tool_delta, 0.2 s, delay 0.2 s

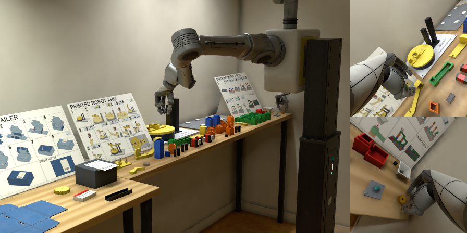R 734 566 3103, 19 97 14, -59 0 81, 23, tips 14 23 134, 16 78 135, 7 47 80, -11 43 72. L -47 412 2170, 1 100 0, 55 0 -83, 33, tips 15 -26 134, 25 -75 135, 6 -76 136, -11 -43 71. Base. Camera 604, 0 20 98, 100 0 0

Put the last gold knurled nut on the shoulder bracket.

R501500503500500500499t500499500i500499500m500500500r500499500 L498501501500500500501t500500500i500500500m500500500r500500499 B500500500
